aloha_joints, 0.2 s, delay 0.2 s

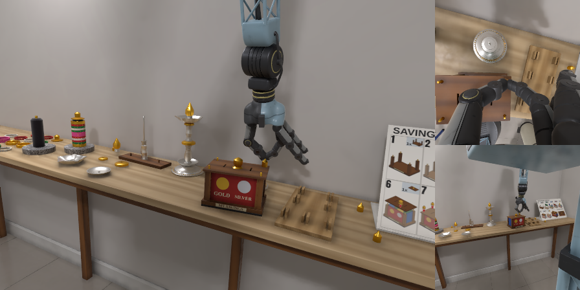R joints 39 60 4 101 -3 0 66, 663 -416 156, 29 -15 -94, -20 -98 9, 0, tips 0 -10 174, 30 109 169, 0 5 176, -30 111 168. Torso joints 788. Base. Camera -143 -328 363, 97 7 -23, 9 -99 6
[0.675, 1.051, 0.067, 1.764, -0.044, 0.000, 1.152, 0.00, 0.000, -0.010, 0.174, 0.030, 0.109, 0.169, 0.000, 0.005, 0.176, -0.030, 0.111, 0.168, 0.788, 0.000, 0.000, 0.000]

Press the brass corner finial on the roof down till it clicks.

[0.676, 1.089, 0.069, 1.737, -0.043, 0.000, 1.149, 0.00, 0.000, -0.007, 0.174, 0.030, 0.120, 0.162, 0.000, 0.001, 0.175, -0.030, 0.119, 0.162, 0.787, 0.000, 0.000, 0.000]
